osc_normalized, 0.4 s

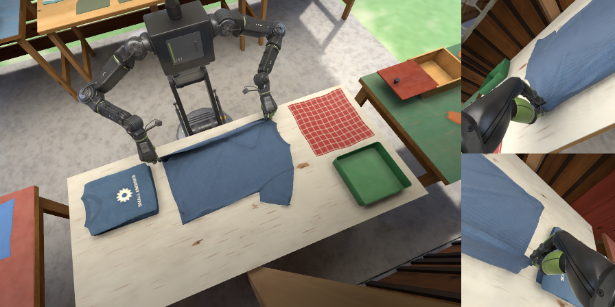R 463 -324 97, -6 1 -100, 100 -2 -6, 0, tips 17 44 123, 25 51 126, 5 42 123, -10 43 56, -22 42 51. L 416 314 29, 18 0 -98, -98 1 -18, 0, tips 15 -36 125, 25 -49 125, 6 -51 125, -10 -43 56, -22 -42 51. Base. Camera 1057 -106 1138, -42 12 -90, 36 93 -4

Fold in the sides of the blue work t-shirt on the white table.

[0.226, 0.012, -0.157, 0.000, 0.095, 0.002, 1.00, 0.000, 0.000, 0.000, 0.000, 0.000, 0.000, 0.000, 0.000, 0.000, 0.000, 0.000, 0.000, 0.000, 0.000, 0.000, 0.002, 0.001, -0.001, 0.000, 0.000, 0.000, 1.00, 0.000, 0.000, 0.000, 0.000, 0.000, 0.000, 0.000, 0.000, 0.000, 0.000, 0.000, 0.000, 0.000, 0.000, 0.000, 0.000, 0.000, 0.000]
